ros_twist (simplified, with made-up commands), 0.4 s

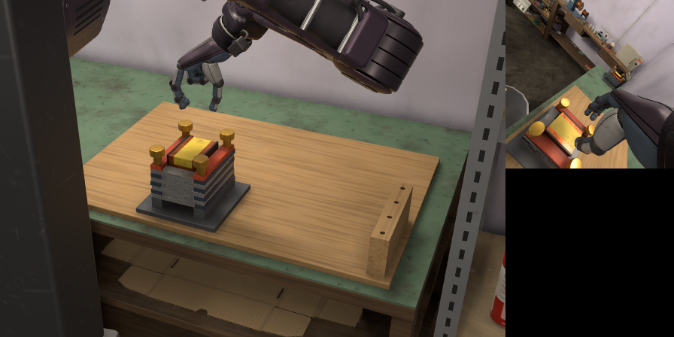R 392 -90 202, -1 0 -100, 7 100 0, 37, tips 12 15 104, 20 64 105, 5 64 105, -8 33 56, -18 33 50. Base. Camera -607 -414 700, 84 19 -51, 23 -97 1

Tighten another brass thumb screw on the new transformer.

twist: {linear: {x: -0.075, y: 0.098, z: -0.074}, angular: {x: 0.00, y: 0.00, z: 1.27}}
gripper: {position: 0.037}
thumb: {thumb_x: 0.000, thumb_y: 0.000, thumb_z: 0.000}
index: {index_x: 0.000, index_y: 0.000, index_z: 0.000}
middle: {middle_x: 0.000, middle_y: 0.000, middle_z: 0.000}
ring: {ring_x: 0.000, ring_y: 0.000, ring_z: 0.000}
little: {little_x: 0.000, little_y: 0.000, little_z: 0.000}
cmd_vel: {linear: {x: 0.000, y: 0.000}, angular: {z: 0.000}}
